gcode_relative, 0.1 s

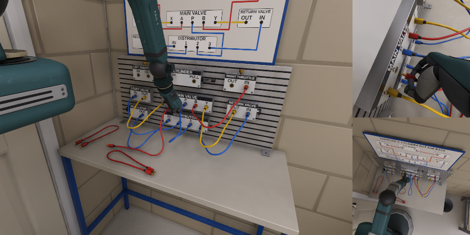R 664 22 159, 51 57 -64, 6 -77 -64, 1, tips 17 37 105, 18 59 108, 7 45 62. Camera -59 -391 466, 81 43 -39, 47 -88 2

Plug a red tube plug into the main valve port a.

G91 G1 X0.0 Y0.0 Z0.0 A0.0 B0.0 C0.0 S0.0
M100 (thumb) 0.4 -1.3 1.2
M100 (index) -0.1 2.1 0.5
